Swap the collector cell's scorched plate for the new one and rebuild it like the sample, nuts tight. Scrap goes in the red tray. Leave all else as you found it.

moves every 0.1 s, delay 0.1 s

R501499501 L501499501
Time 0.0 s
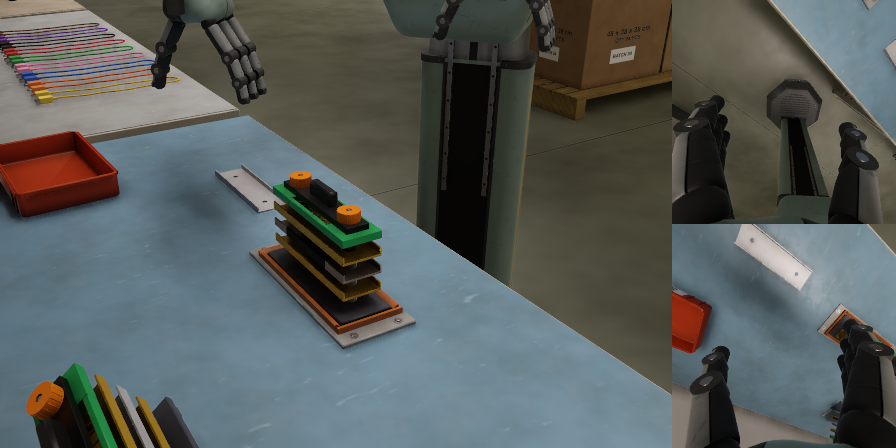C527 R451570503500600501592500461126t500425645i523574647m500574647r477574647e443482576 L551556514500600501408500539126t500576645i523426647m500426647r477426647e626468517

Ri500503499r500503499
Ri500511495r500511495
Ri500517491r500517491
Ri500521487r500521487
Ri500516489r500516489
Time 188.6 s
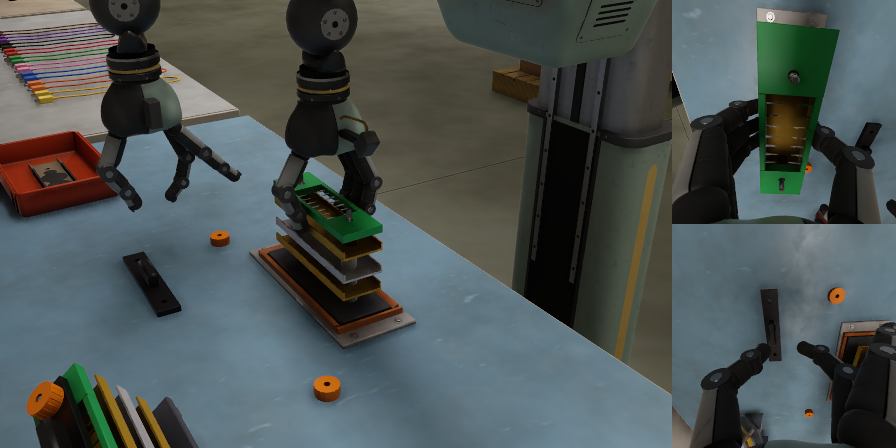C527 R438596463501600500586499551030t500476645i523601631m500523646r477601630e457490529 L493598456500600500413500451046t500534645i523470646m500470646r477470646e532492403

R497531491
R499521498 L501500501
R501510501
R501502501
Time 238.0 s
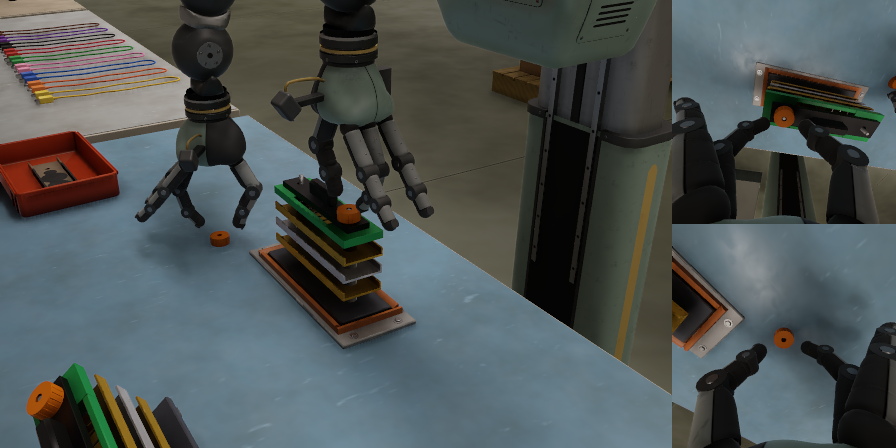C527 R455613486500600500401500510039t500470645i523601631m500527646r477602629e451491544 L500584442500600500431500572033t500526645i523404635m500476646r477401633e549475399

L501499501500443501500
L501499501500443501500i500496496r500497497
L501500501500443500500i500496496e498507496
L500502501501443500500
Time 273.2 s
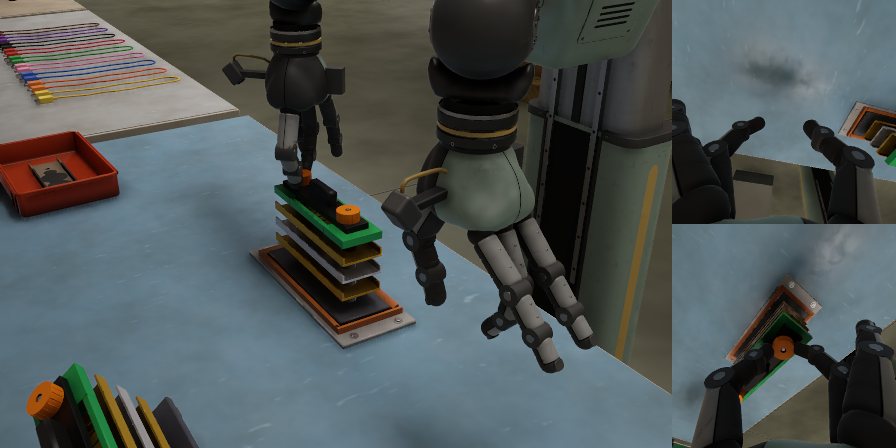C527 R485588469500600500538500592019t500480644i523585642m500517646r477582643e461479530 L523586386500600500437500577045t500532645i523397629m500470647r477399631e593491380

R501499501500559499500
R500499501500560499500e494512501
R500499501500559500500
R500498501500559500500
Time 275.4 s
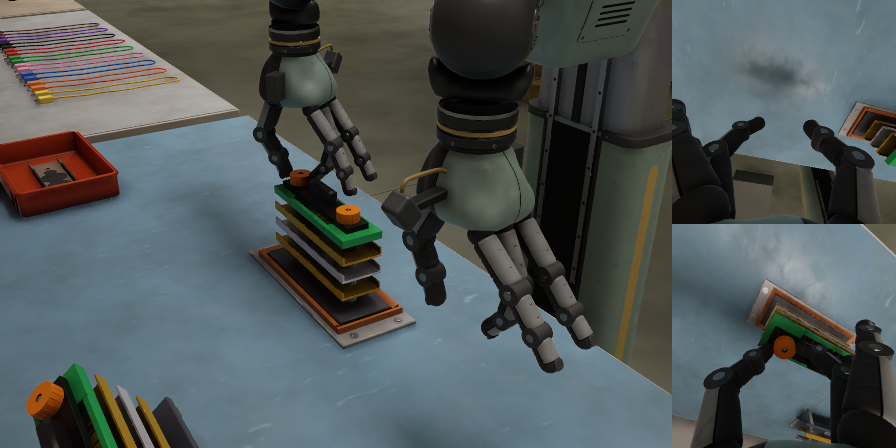C527 R485588469500600500590500456024t500479645i523585643m500521646r477579645e456490531 L523586386500600500437500577045t500532645i523397629m500470647r477399631e593491380

R501496501500479500500
R501493502500463500500t500498500
R501491502500449500500t500499500i500503498m500502500r500504498
R501492502500443501500t500499500i500509494r500513492e507483500
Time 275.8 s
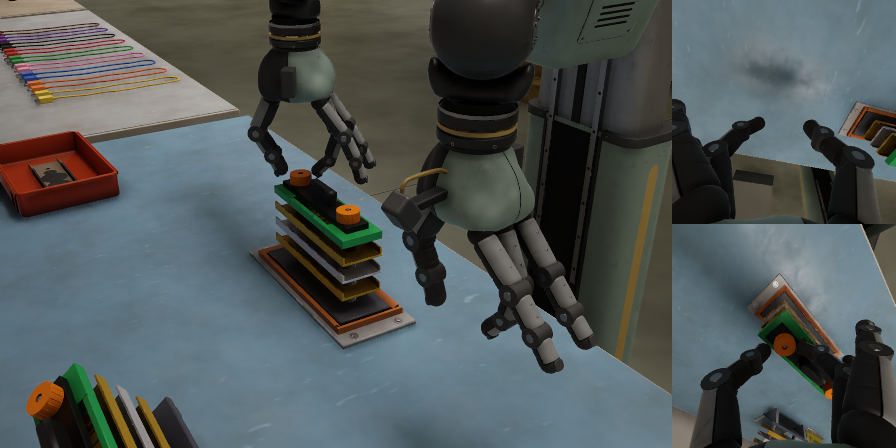C527 R485586469500600500600500498029t500476645i523585642m500522646r477579645e457487532 L523586386500600500437500577045t500532645i523397629m500470647r477399631e593491380

R501494501500442501500i500510493r500516491e508483499
R501496501500442500500t500499500i500510493m500501501r500516490e508486498
R500498502500442500500t500499500i500509493r500512491e507488499
R499499502500442501500i500508494
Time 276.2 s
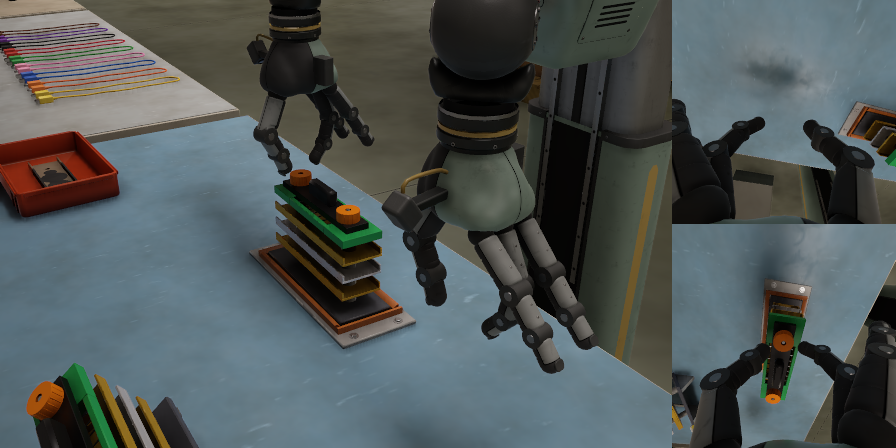C527 R485584469500600500565500576032t500475645i523596635m500524646r477597634e460479532 L523586386500600500437500577045t500532645i523397629m500470647r477399631e593491380

R500499501499442501500
R500499501500441501500i500503497r500504496e509488497
R500499502500442501500
R501499502500442500500
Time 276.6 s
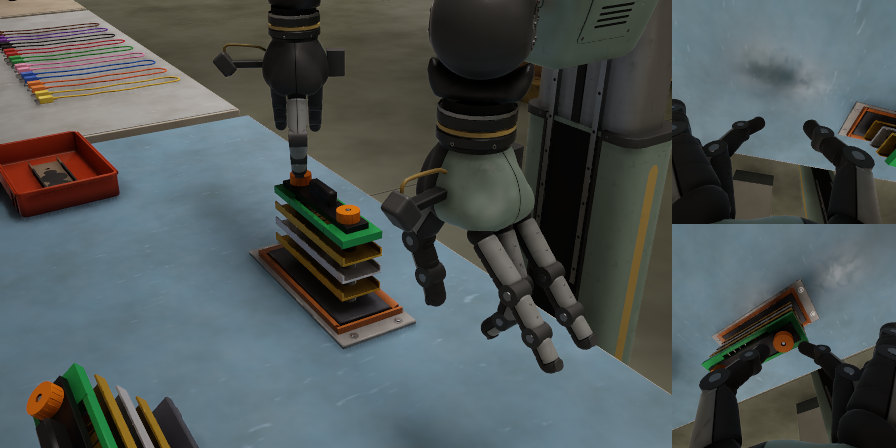C527 R484584469499600500483500599032t500474645i523602630m500524647r477599632e463474531 L523586386500600500437500577045t500532645i523397629m500470647r477399631e593492380

R500500501500442500500e510488496
R500501501500441501500
R501503502500442501500
R501505501500441500500
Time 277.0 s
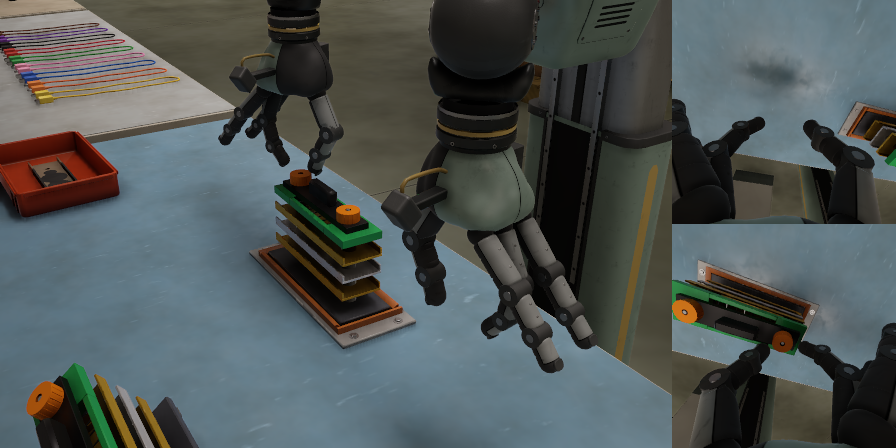C527 R485584469499600500413499550032t500474645i523602629m500524647r477599633e468469530 L523586386500600500437500577045t500532645i523397629m500470647r477399631e593491380

R500507501500442500500e510492492
R500506501499443501500e512491492
R500505501499446501500e511493493
R500502501500466500500
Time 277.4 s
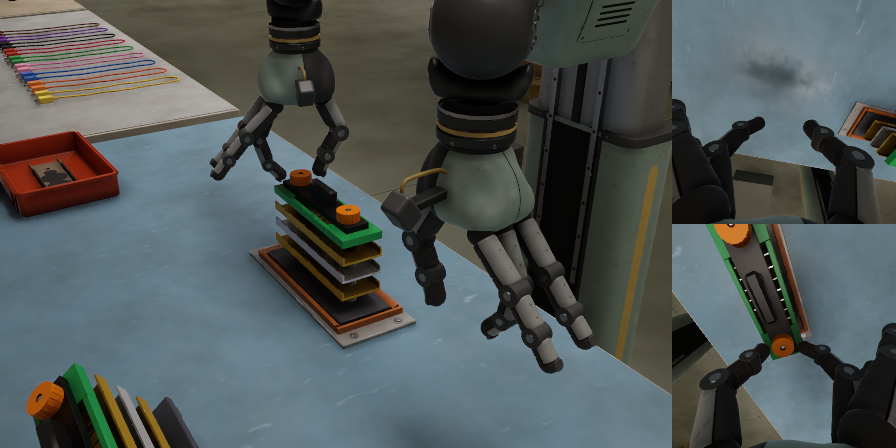C527 R484587469500600500406499466032t500474645i523602629m500524647r477599633e473465527 L523586386500600500437500577045t500532645i523397629m500470647r477399631e593491380

R500500502500488500500
hold
hold
R501499501t500501500m500498500
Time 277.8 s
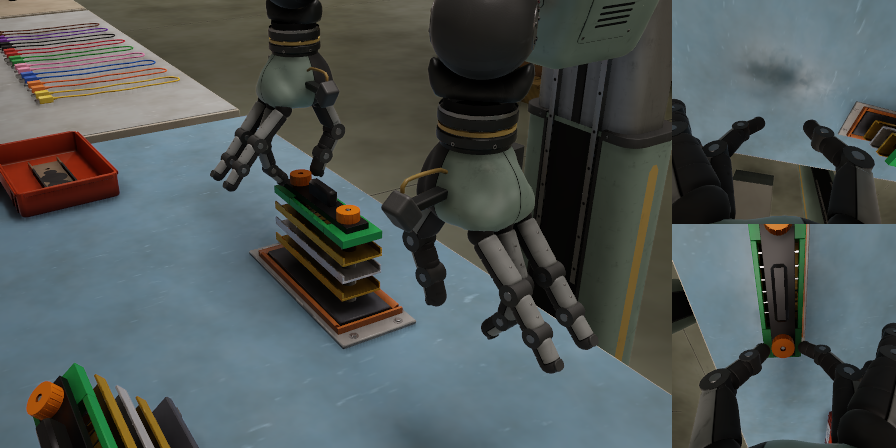C527 R484588469500600500415500448032t500474645i523602629m500524647r477599633e474464526 L523586386500600500437500577045t500532645i523397629m500470647r477399631e593491380

R501499501500501500500t500504500m500495500
Rm500495500
Rt500504500m500495500
Rt500504500m500495500
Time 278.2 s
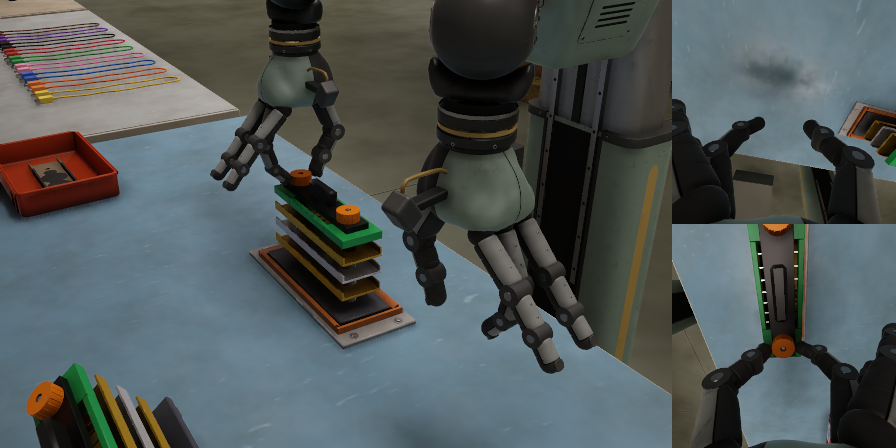C527 R484588469500600500414500448026t500477645i523602629m500520647r477599633e474464526 L523586386500600500437500577045t500532645i523397629m500470647r477399631e593491380

R501500501500501500500t500499500m500499500
R501500501500507500500t500505498i500498502m500491496r500503498
R501499502500517500500t500511496i500494505m500482492r500499500
R501499502500535499500t500516494m500476489r500496503
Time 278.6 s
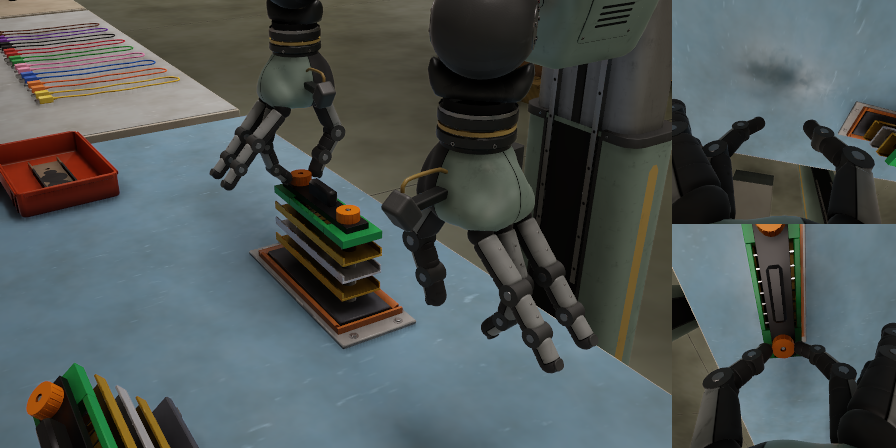C527 R484588469500600500410500456023t500478645i523602630m500518646r477600632e474464526 L523586386500600500437500577045t500532645i523397629m500470647r477399631e593491380

R501499502499550499500i500494505m500477490r500494505
R500499501499558500500i500494505r500494505e488512504
R500499501500559500500i500493505r500493505
R500499501500559499500i500493505
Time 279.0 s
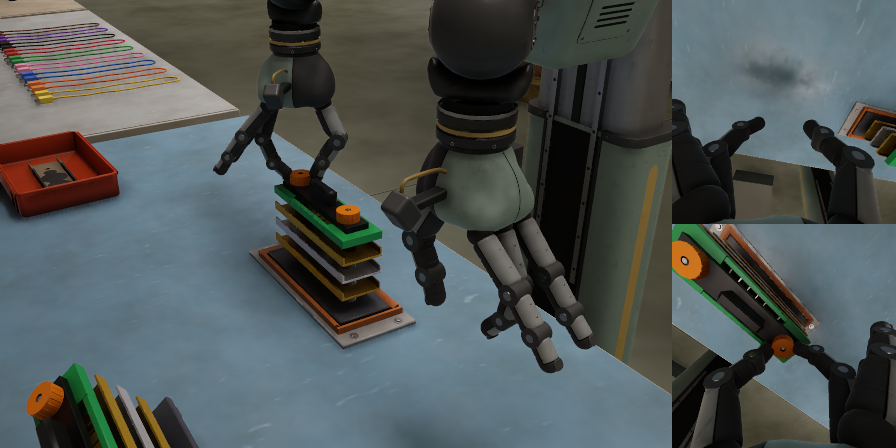C527 R485588469500600500404500528020t500479644i523594636m500517646r477594637e469468528 L523586386500600500437500577045t500532645i523397629m500470647r477399631e593491380

R500499501500560499500i500493504m500478491r500495503
R500499501500559499500i500493504r500495503e491512502
R500499501500560500500i500494503r500495503
R500498501500559500500i500494503r500495503
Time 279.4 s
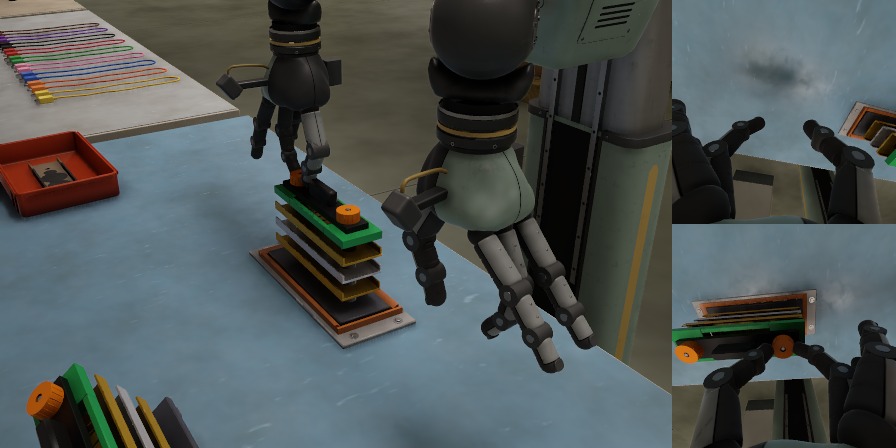C527 R485588469500600500461500592020t500479644i523586641m500517646r477587641e464474529 L523586386500600500437500577045t500532645i523397629m500470647r477399631e593492380

R500499502500560500500
R499499502500559499500i500495502r500497501e493512501
R499499502500559499500
R500499502500560500500
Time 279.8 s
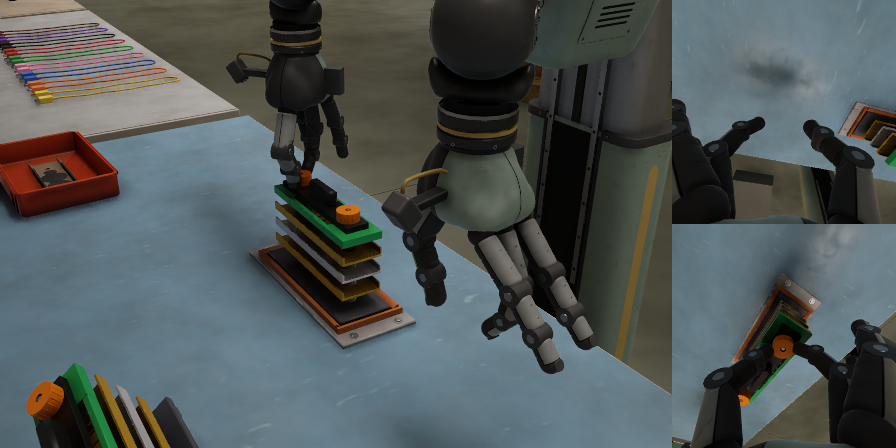C527 R485588469500600500548500588020t500479644i523580644m500517646r477582643e461480530 L523586386500600500437500577045t500532645i523397629m500470647r477399631e593491380

R500499502500559500500i500499501r500497501
R499499502500558499500r500496502e495511500
R499499502500559499500
R500499502500560500500
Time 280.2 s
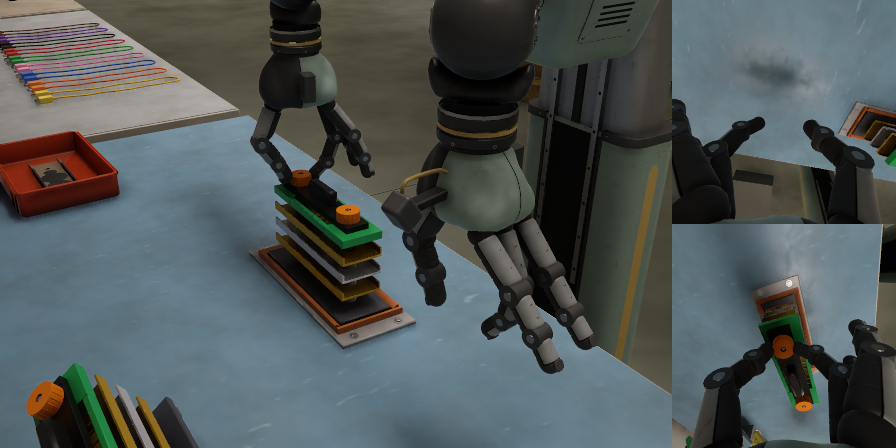C527 R485588468500600500598500518020t500479644i523578645m500517646r477579645e457486531 L523586386500600500437500577045t500532645i523397629m500470647r477399631e593491380

R500499503500555500500
R500499503500534500500
R500499503501512500500
R501499503501502500500
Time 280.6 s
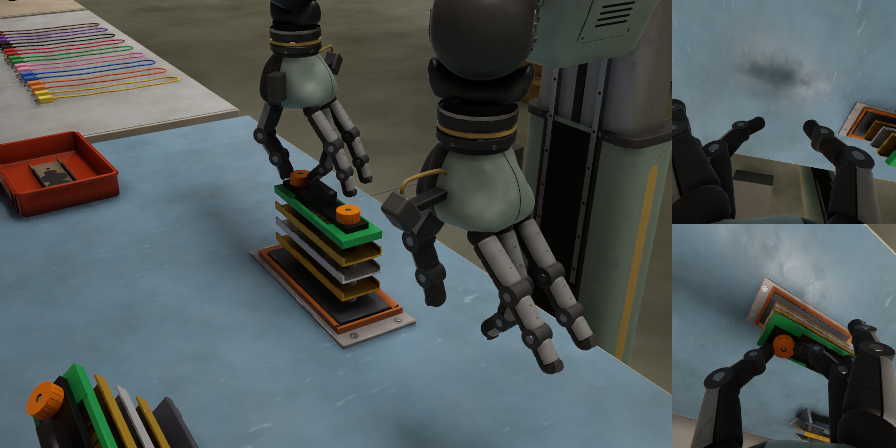C527 R485588468500600500590500456020t500480644i523578645m500518646r477578645e455491531 L523586386500600500437500577045t500532645i523397629m500470647r477399631e593491380

R501499503500500500500
hold
Rt500511496m500482493
Rt500504499m500494498
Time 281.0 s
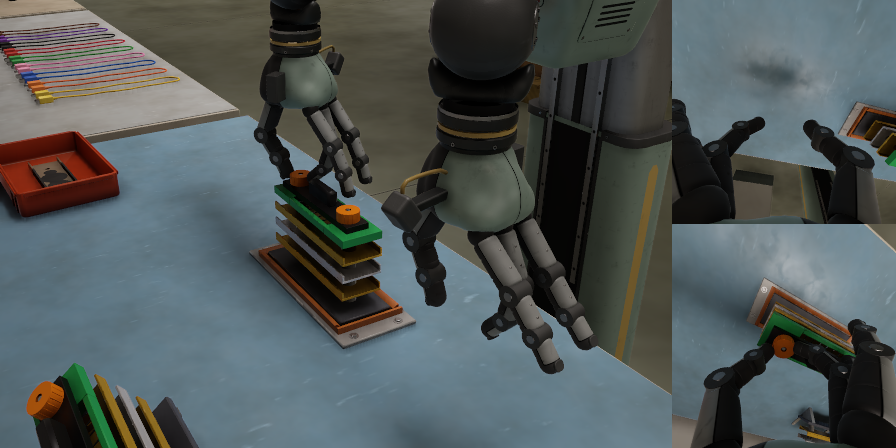C527 R485588468500600500589500455020t500480644i523578645m500518646r477578645e455491531 L523586386500600500437500577045t500532645i523397629m500470647r477399631e593491380

R501499503500498500500t500499500m500501500
hold
R501499502t500499500
Rt500499500m500500499
R501499501500498500500t500497500m500502500
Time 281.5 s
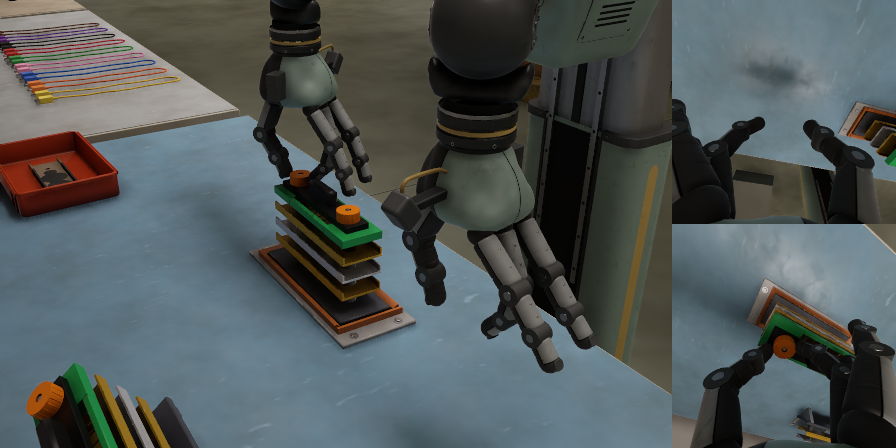C527 R485588469500600500590500456024t500478644i523578645m500520647r477578645e455491532 L523586386500600500437500577045t500532645i523397629m500470647r477399631e593491380

R501498501500490500500t500496500m500503500e503494499
R501496501500479500500t500497500
R500493502500462501500i500510495m500503500r500510495
R500491502500448501500i500514492r500515491
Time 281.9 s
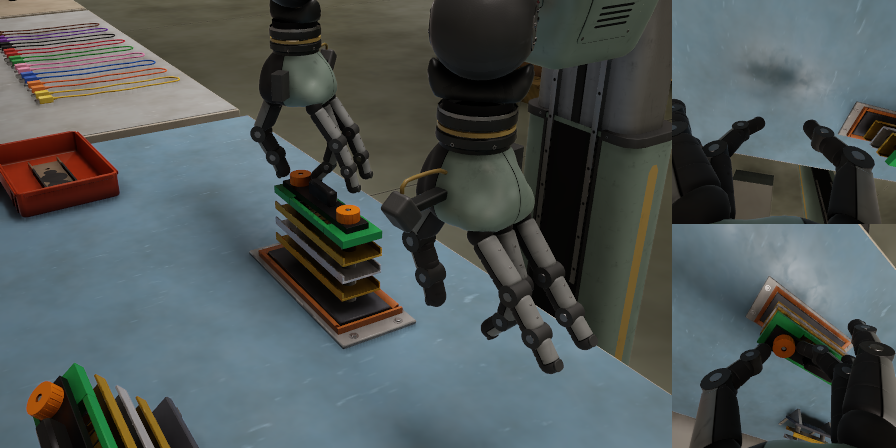C527 R485587468500600500595500470030t500475644i523578645m500523647r477578645e456488531 L523586386500600500437500577045t500532645i523397629m500470647r477399631e593492380

R500492502500442500500i500514492r500515491e507483500
R501494502500443500500i500512492r500513491
R501496502500441501500i500510492r500510492
R500498501500441501500i500506495r500508494
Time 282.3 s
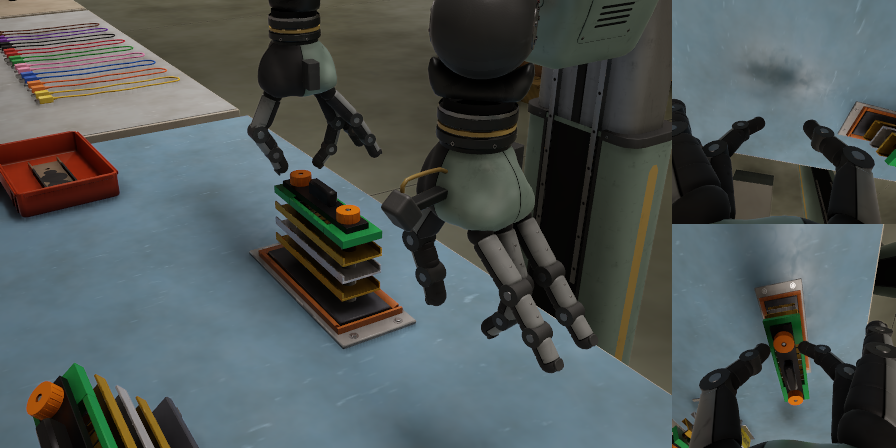C527 R485584469500600500587500550032t500475644i523594636m500525647r477594636e459482532 L523586386500600500437500577045t500532645i523397629m500470647r477399631e593491380

R500499501500441500500r500505496e507487499
R500499502500442500500i500504497r500503498
R500499502499443501500
R500499502499441501500i500504496r500502498e509488498
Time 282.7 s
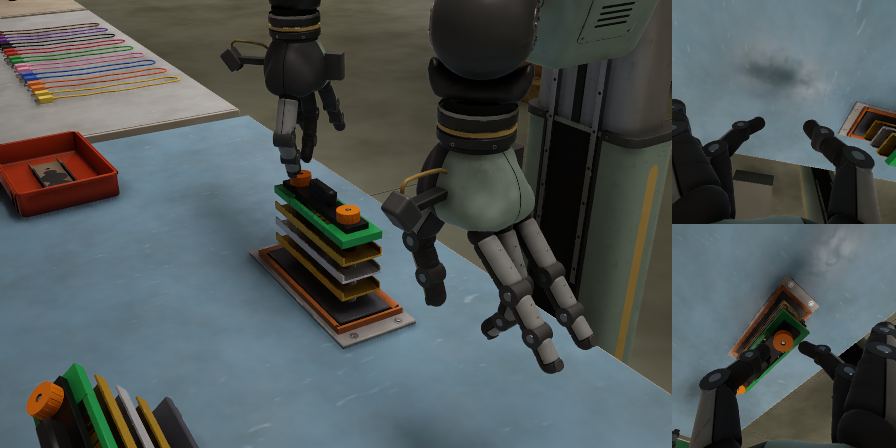C527 R485584469500600500517500599032t500475644i523598633m500525647r477601630e462476531 L523586386500600500437500577045t500532645i523397629m500470647r477399631e593491380

R500499501500441500500i500503497r500501499
R500499501500442500500
R500501501500441501500r500502498
R500503502500442501500r500502498e511489494
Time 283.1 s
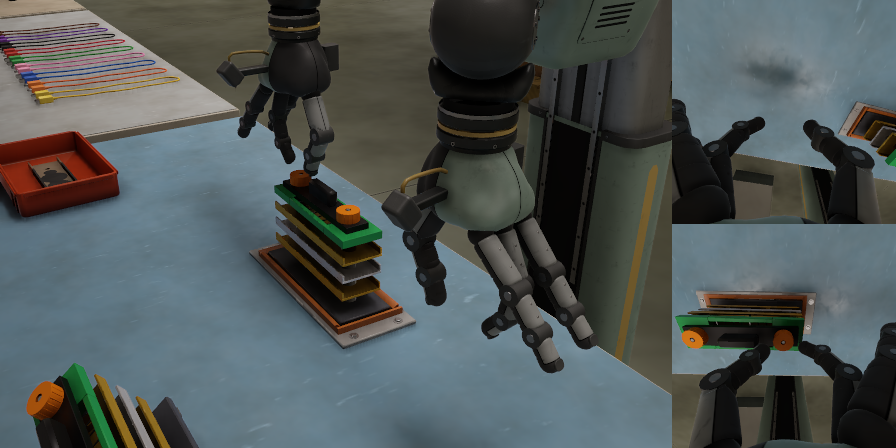C527 R485584469500600500434500575032t500475644i523602630m500525647r477601631e466471530 L523586386500600500437500577045t500532645i523397629m500470647r477399631e593492380

R501506501500442500500
R501507501499442500500
R500506501499441500500e511492492
R500504501500445501500
